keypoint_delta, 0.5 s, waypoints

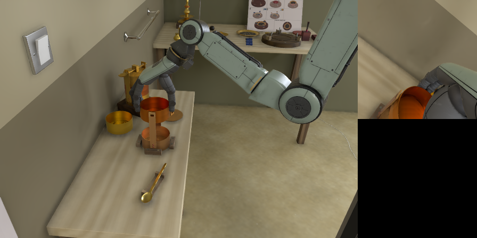R -70 449 810, 3 100 -1, -99 3 10, 88, tips 19 5 149, 27 112 150, 5 113 150, -16 107 145. Camera 600, 1 52 85, 100 -1 0

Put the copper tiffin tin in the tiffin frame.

R502564499483502503512499500t503540496i499475500m500485499r500500500
